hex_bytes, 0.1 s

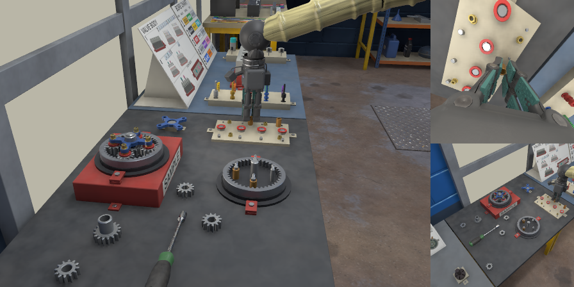R 108 465 1058, -1 100 0, -8 0 100, 11. Base. Camera 509, 0 47 88, 100 0 0

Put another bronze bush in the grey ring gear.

8087EE795800800800FF1800800800
